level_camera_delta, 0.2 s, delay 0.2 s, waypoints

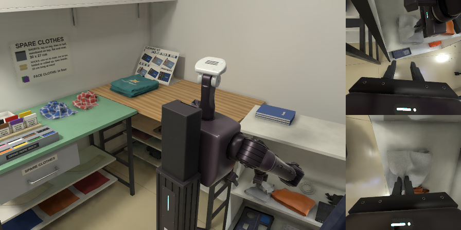R 558 1156 1420, 17 95 26, 50 -31 81, 8. L 377 1088 1356, 50 82 28, 62 -11 -78, 39. Base. Camera 1661, 1 43 90, 100 -2 0

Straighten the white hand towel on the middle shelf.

R480515510500500500498 L500500500500499500500 B501500500
